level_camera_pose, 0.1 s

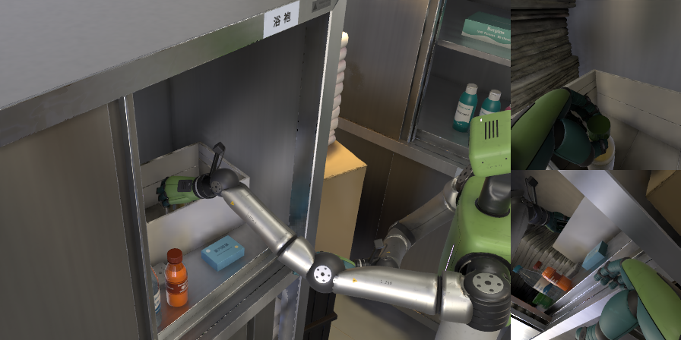R 177 1086 1057, -80 3 -60, -60 0 80, 77, tips 15 1 124, 21 93 125, 4 93 125, -13 93 122, -28 95 107. L -191 954 1232, -21 79 57, 98 20 8, 25, tips 14 -28 124, 22 -70 126, 5 -66 125, -13 -63 121, -27 -65 110. Camera 2151, 2 58 82, 100 -3 0
R544772514420503440440500580077t500500500i500500500m500500500r500500500l500500500 L452739558479579557598520508025t500500500i500500500m500500500r500500500l500500500

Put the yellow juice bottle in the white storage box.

Rt501500500l499500500 L453739558479579557598520508010t506469487i498524491m500508497
